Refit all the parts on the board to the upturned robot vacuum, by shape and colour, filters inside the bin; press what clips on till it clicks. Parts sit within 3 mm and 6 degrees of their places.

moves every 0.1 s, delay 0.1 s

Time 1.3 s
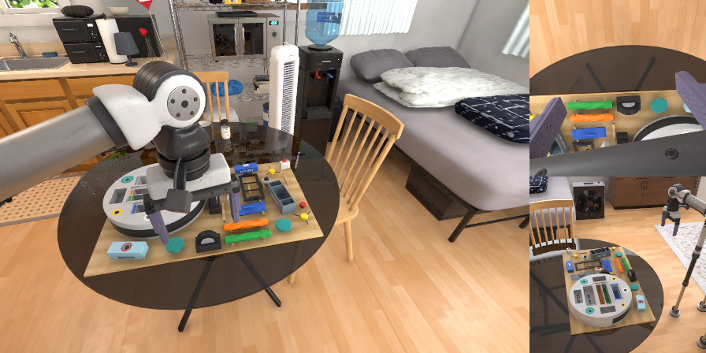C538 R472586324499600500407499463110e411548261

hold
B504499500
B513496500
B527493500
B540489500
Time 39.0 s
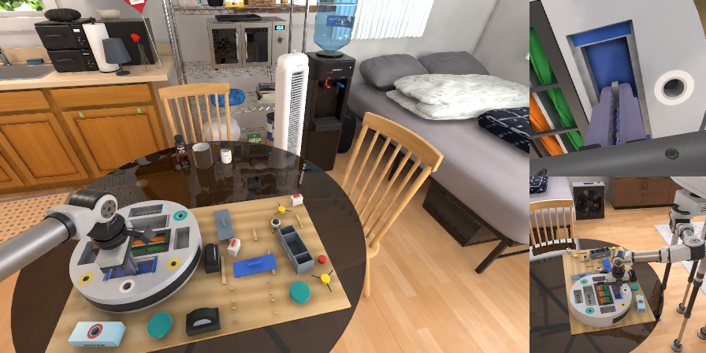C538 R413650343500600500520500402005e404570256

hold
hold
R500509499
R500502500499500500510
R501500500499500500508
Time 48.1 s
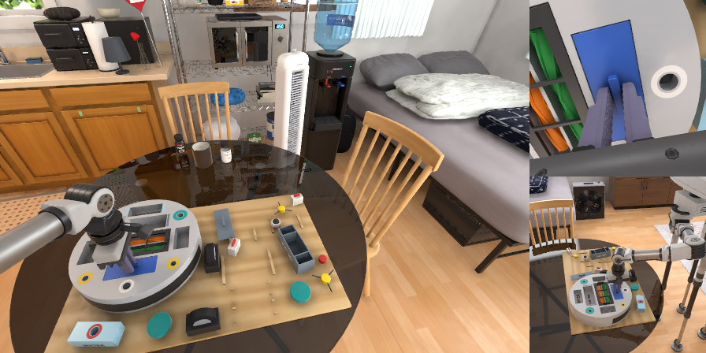C538 R414645342501600500520499402017e405567255

hold
hold
R500490500
R499482497
R497479490500502500500
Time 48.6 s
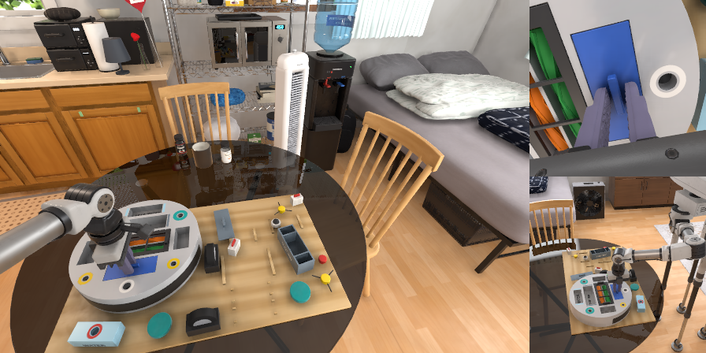C538 R414642341500600499520499402017e405565254

R495484482500503500535
R491491471500505500500
R488498460500507500500
R486506452500508500500
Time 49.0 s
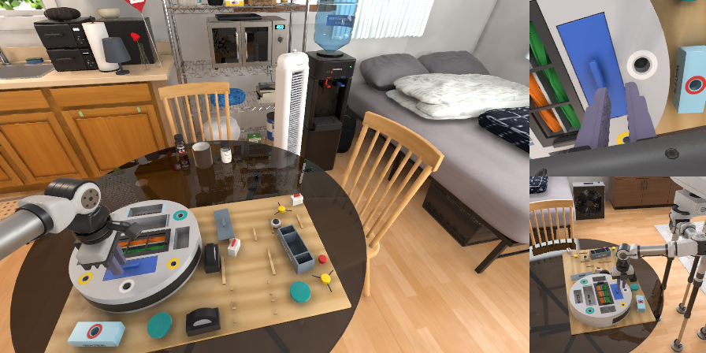C538 R410638330500600500513500401021e406562242

R485512451500508500500
R487518456500508500500
R489522464499507500500
R493521477
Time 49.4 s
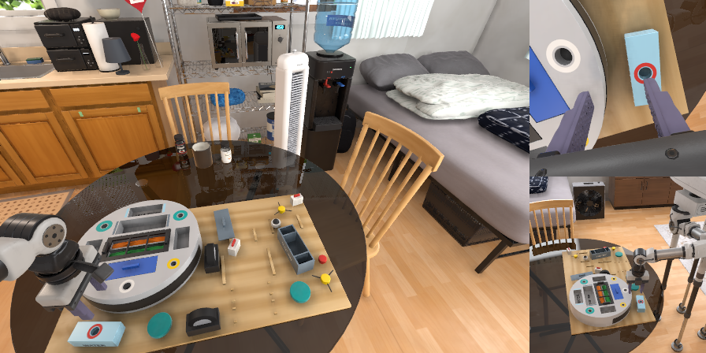C538 R406643314500600500503500400052e408565225

R496518488500502500500
R499510495
R500504498
hold
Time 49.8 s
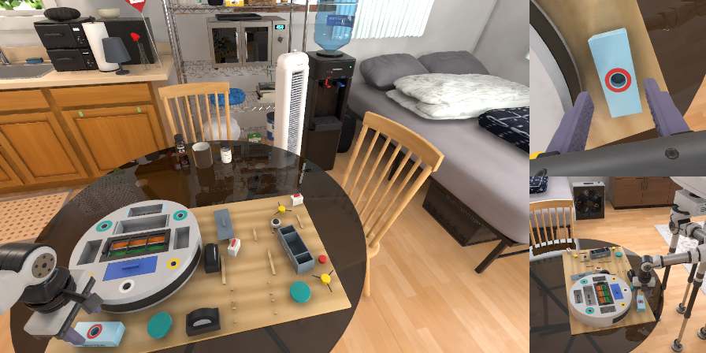C538 R404649309500600500500500400052e408567222

hold
R500511500
R500521500
R500523500
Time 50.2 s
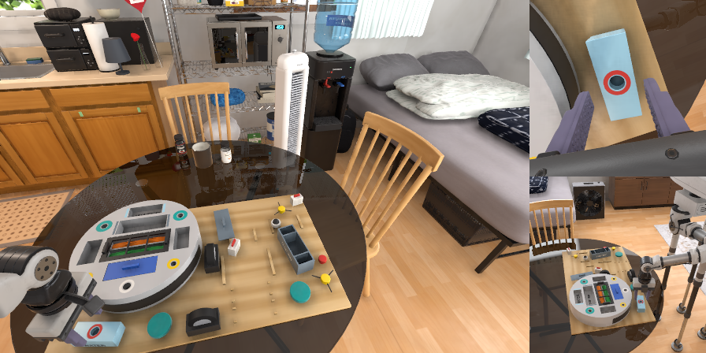C538 R404653309500600500500500400052e408569222

R500517500
R500509500
hold
hold
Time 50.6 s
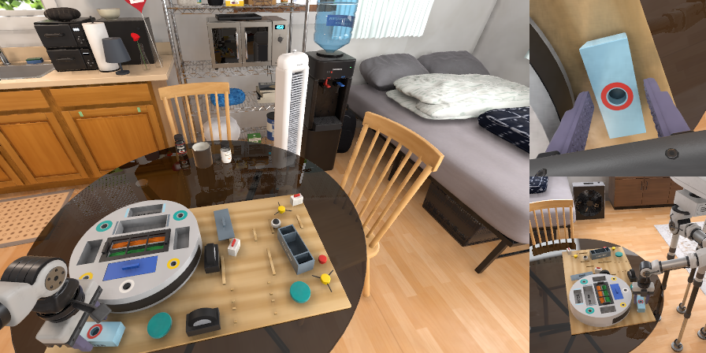C538 R404658309500600500500500400052e407572223

R500500500500500500460
R500500500500500500460
R500500500500500500460
R500500500500500500460
R500500500500500500490
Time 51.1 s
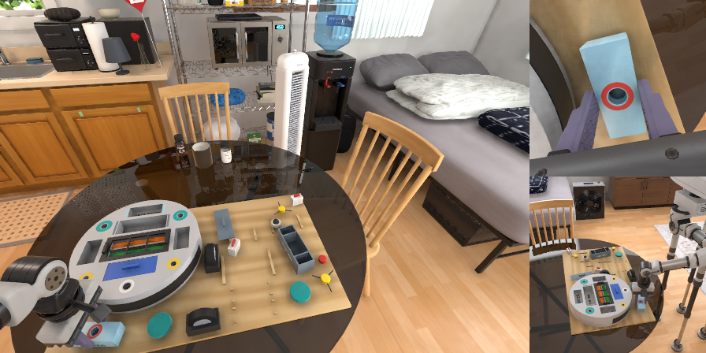C538 R404658309500600500500500400039e407572223

R500500500500500500490
R500500500500500500490
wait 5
R500490500
R500478502
R500465506
R500456513500499500500
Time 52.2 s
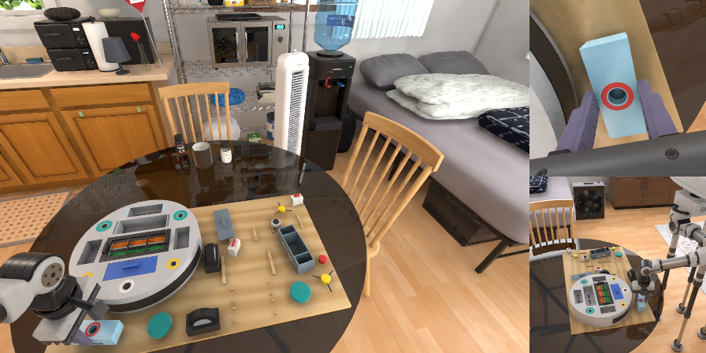C538 R404652309500600500500500400039e408567223

R500454524500498500500
R500457535500498500500
R500466545500497500500
R499475552500496500500
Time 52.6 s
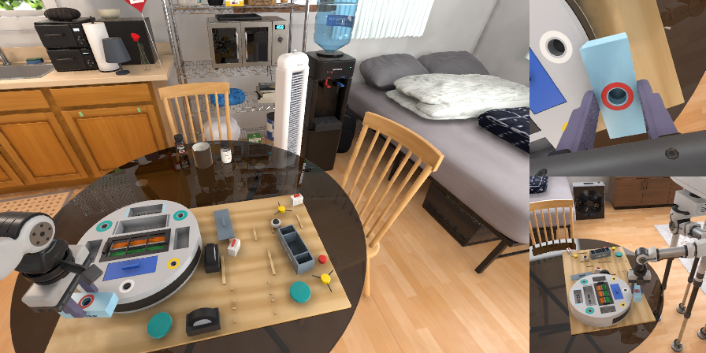C538 R404634320500600500502500400039e407560234

R499485557500496500500
R500492559500497500500
R500498559500496500500
R500502559500496501500
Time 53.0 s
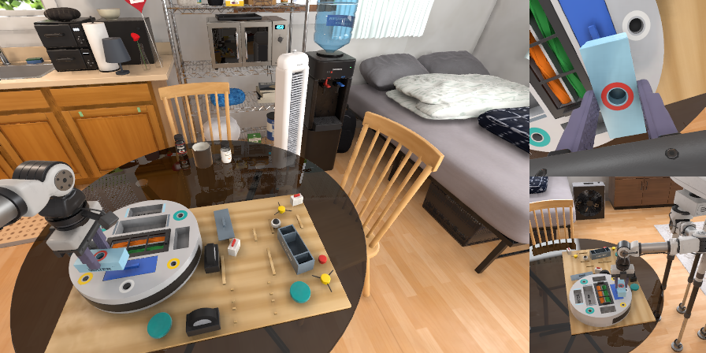C538 R404628344501600499508499400039e406561258

R499506558501496501500
R499508559501496501500
R499511558501496501500
R499512557500496501500
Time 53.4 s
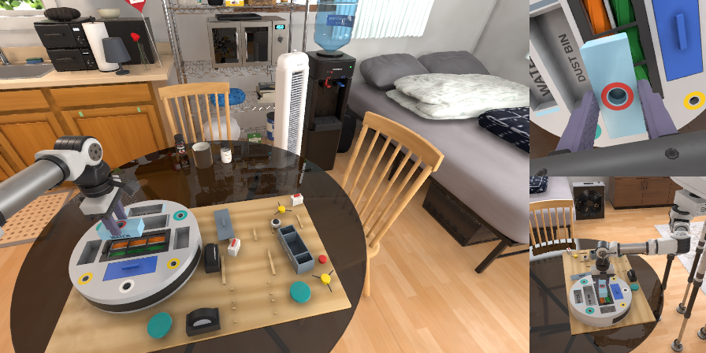C538 R404630368500600499514499401039e411566282

R499513553500496501500
R499513548501497501500
R499512536501498501500
R498510523
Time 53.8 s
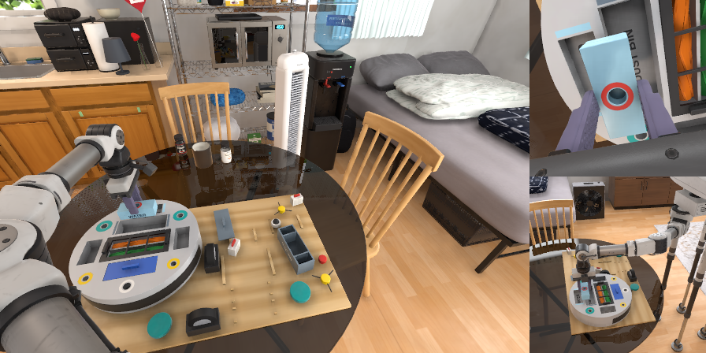C538 R404635389500600499519499402039e422573303

R498507511
hold
R499501500500499500500
hold
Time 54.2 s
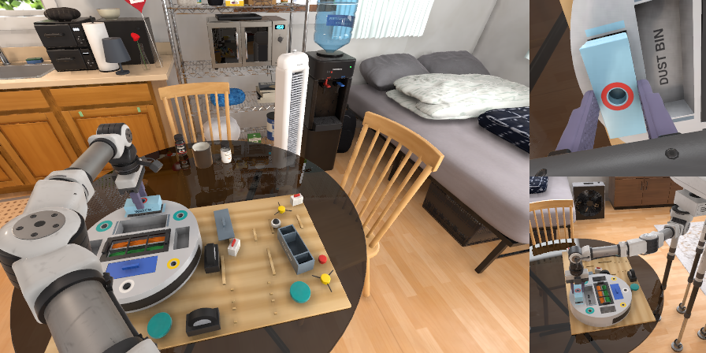C538 R403638393499600499519500402039e425574306

hold
R500502499
R500504499
R500507500
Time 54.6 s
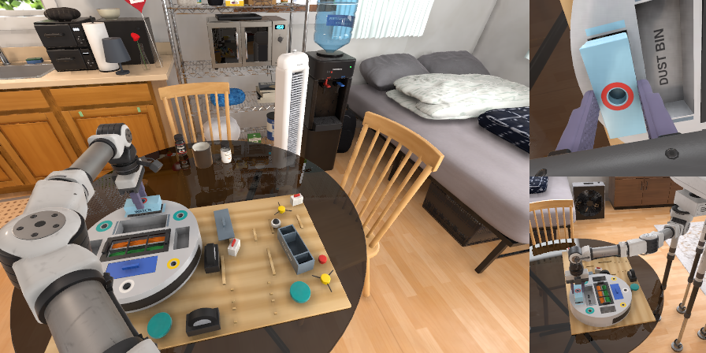C538 R403638393500600499520499402039e424575306

R500509500
R500510500
R500511500
R500511500
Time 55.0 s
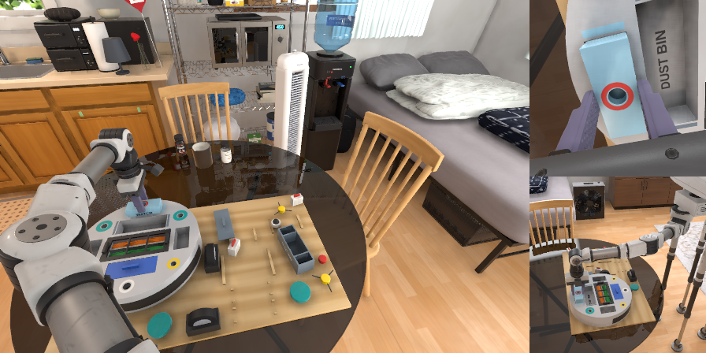C538 R403642393500600499520499402039e424577306

R501511500
R500507500
hold
hold
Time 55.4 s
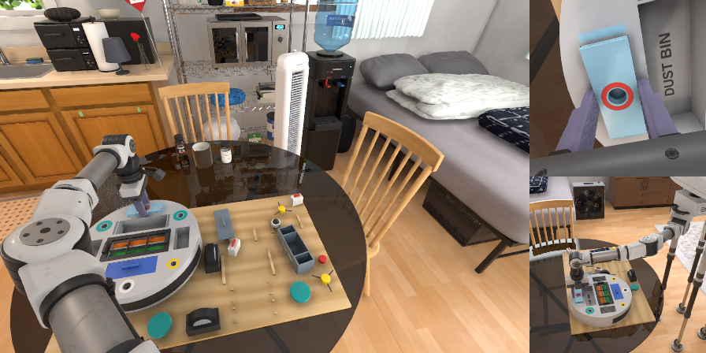C538 R403645393500600499520499402039e424578306

R500501500500500500510
R500501500500500500508
hold
hold
hold
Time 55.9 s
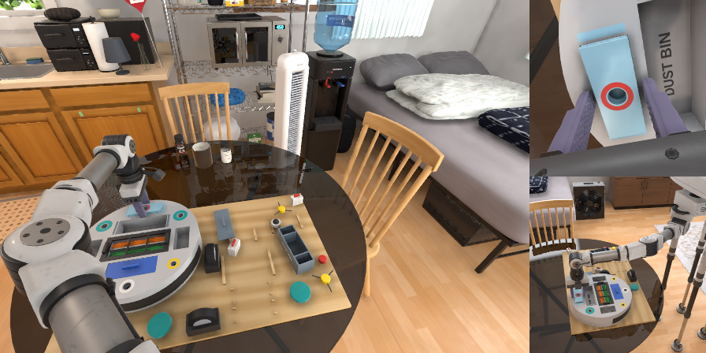C538 R403646393500600499520499402049e424578306

hold
hold
hold
R500490500
R502481499
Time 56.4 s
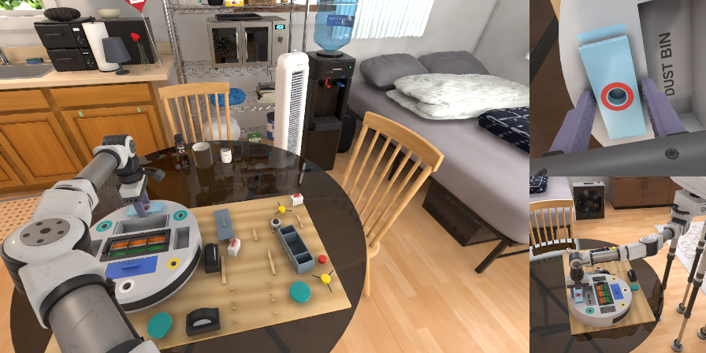C538 R403644393500600499520499402047e424578306

R510476497
R520479495500500500489
R533483492
R544488489
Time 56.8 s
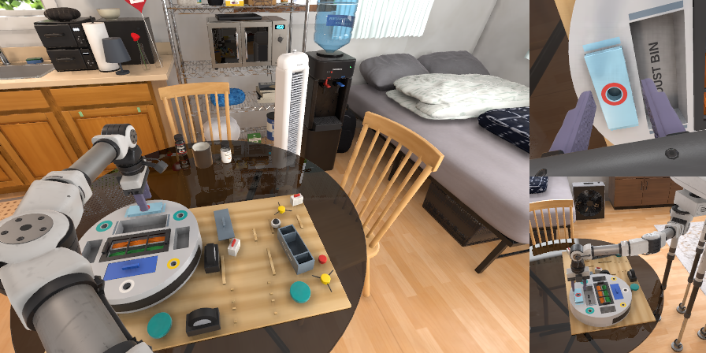C538 R413635390499600500520500402042e422571302

R551493487
R554497486
R555500486
R555502486
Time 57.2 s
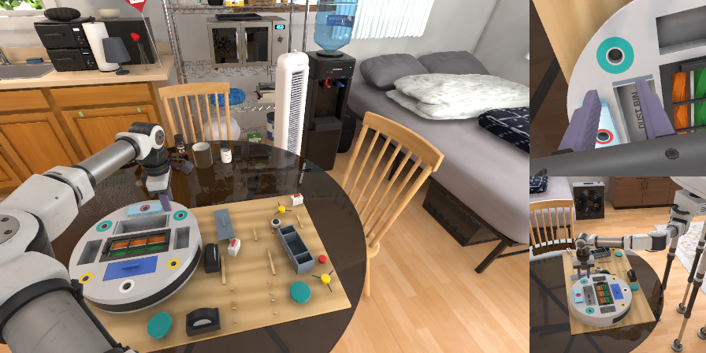C538 R433634385499600500520500402036e419566297

R555503486
R554504486
R554505487
R554506487
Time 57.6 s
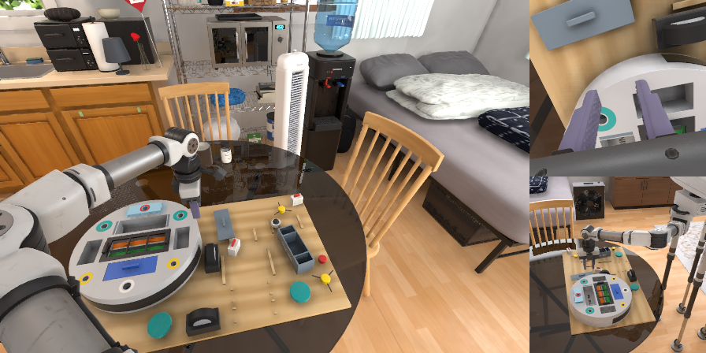C538 R455636380499600500520500402036e421564298

R554506486
R554507486
R554507486500500499500
R554508486
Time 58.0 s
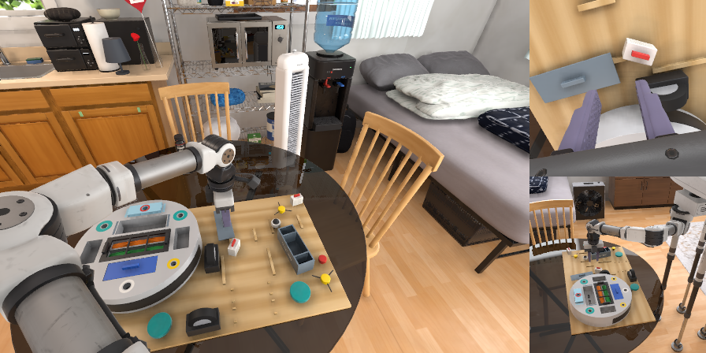C538 R480639373499600500520500402036e425563303

R553508486
R553508486
R553509486
R554509487
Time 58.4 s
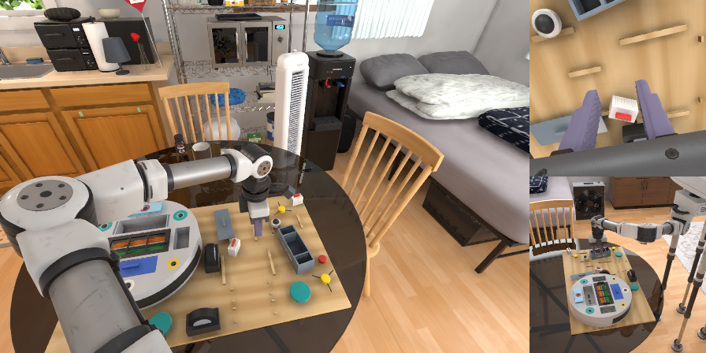C538 R499642368499600500520500402036e433563312

R554509487
R554509486
R553510486
R552511487
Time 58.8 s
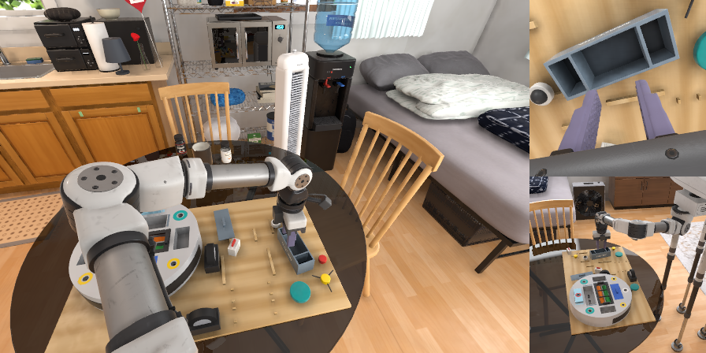C538 R521646363499600500520500402036e445565322

R548511488
R542511489
R531511492
R520510495
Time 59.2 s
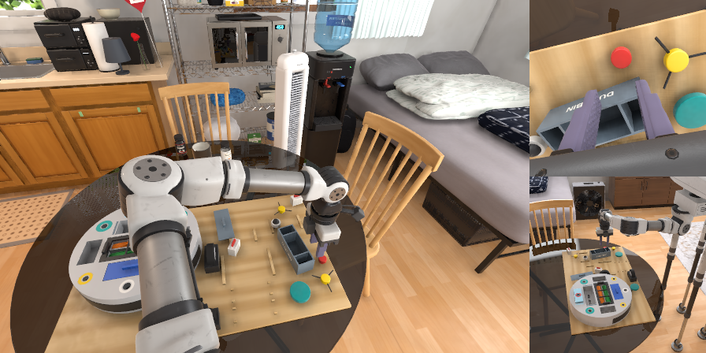C538 R539650358499600500520500402036e457568329

R509506497
R503502499
hold
hold
R500511500
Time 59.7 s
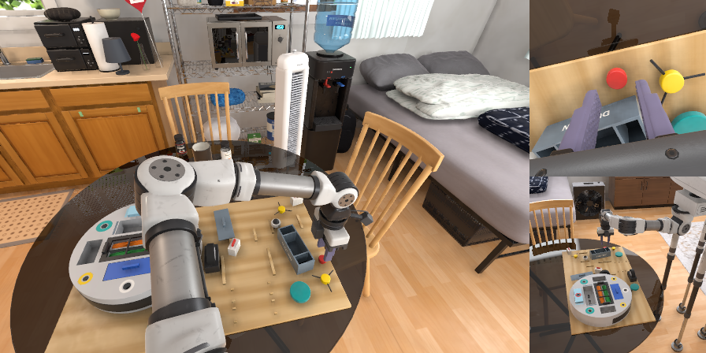C538 R541652358499600500520500402036e459569330

R500521501
R500523501
R500517501
R500509500
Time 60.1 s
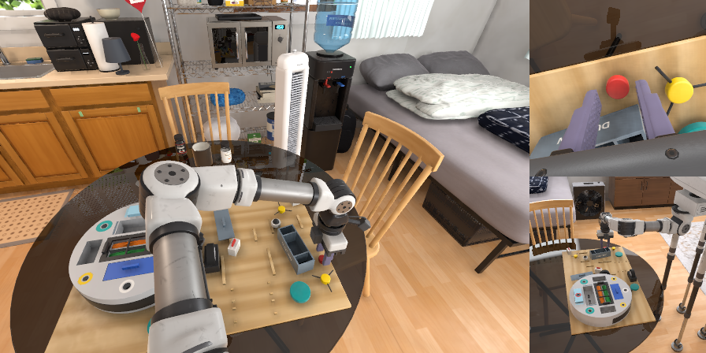C538 R541660358500600500520500402036e460573331

hold
R500500500
R500500500500500500464
hold
hold
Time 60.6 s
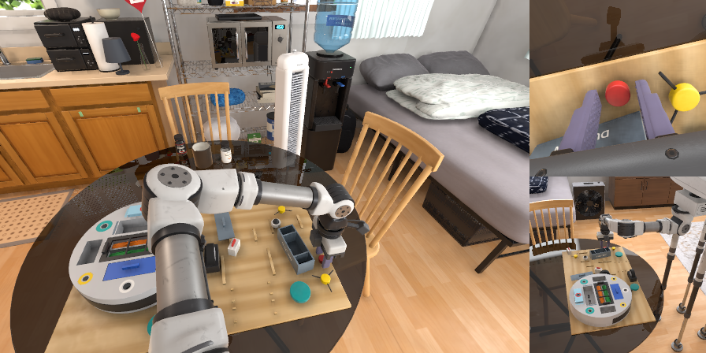C538 R541661358500600500520500402036e460574332

hold
hold
hold
hold
hold
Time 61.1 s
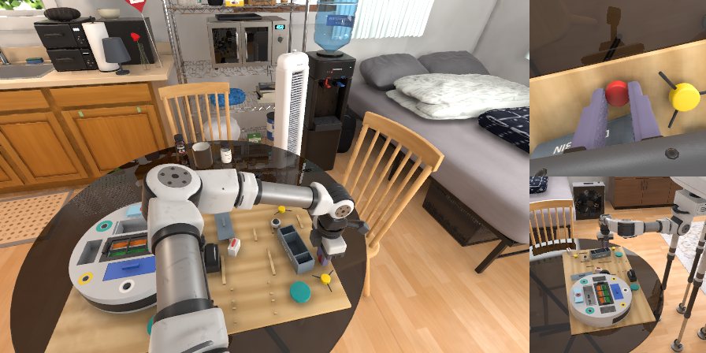C538 R541661358500600500520500402022e460574332

R499490500
R495479501
R486468504
R476464506
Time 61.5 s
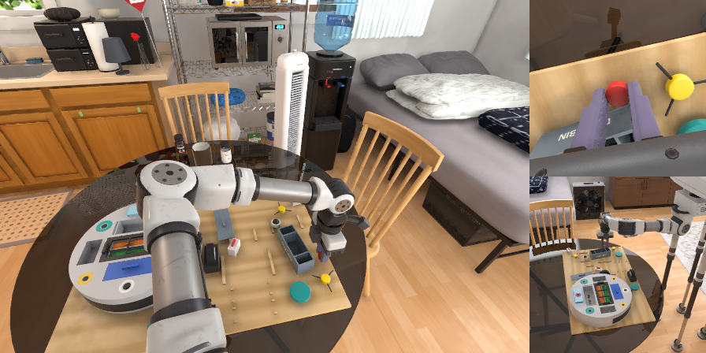C538 R539653359500600500520500402022e458569330

R464465510
R454470512
R448476514
R445481514
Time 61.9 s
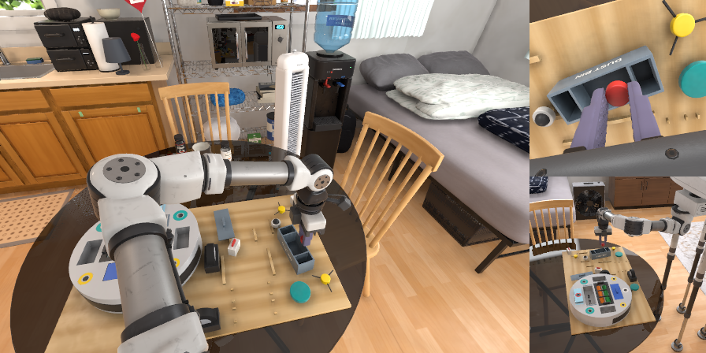C538 R519639364500600500520500402022e444562321

R443486514
R443489515
R443492515
R442494515
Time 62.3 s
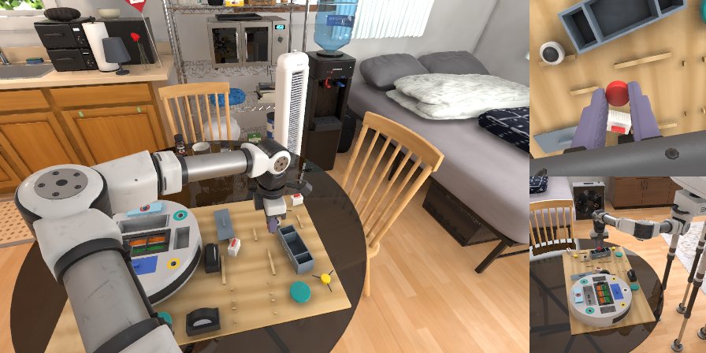C538 R498635369500600500520500402022e432561310

R442496515
R442497515
R442498515
R442499515
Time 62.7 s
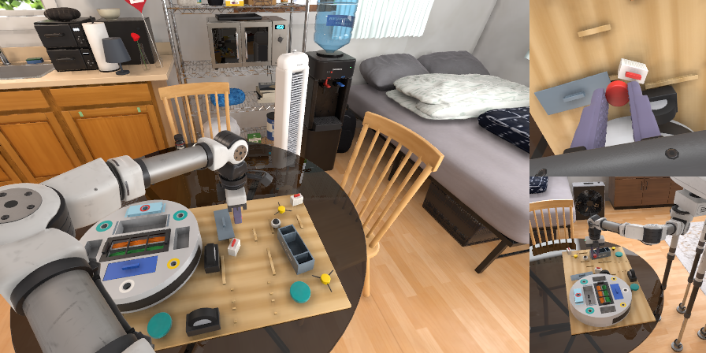C538 R474634375500600500520500402022e424562302

R442500515
R442500514
R442501514
R442501515
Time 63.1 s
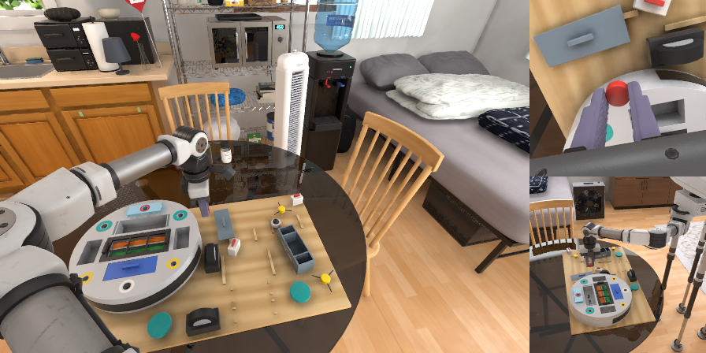C538 R450634381500600499520499402022e420565297

R442502515
R442503515
R442503515
R443503515
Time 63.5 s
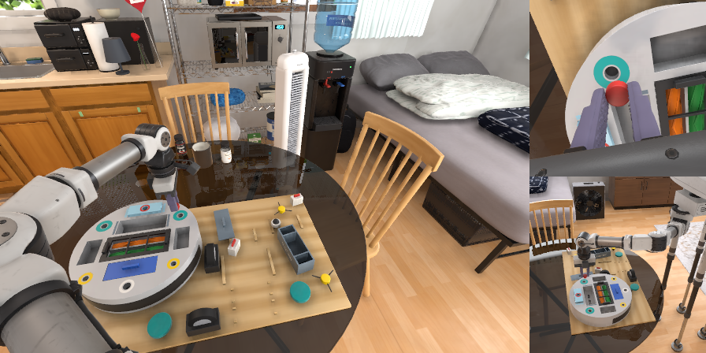C538 R426635387501600499520499402022e420569298

R446503514
R452504512500500501500
R464506509
R476507507
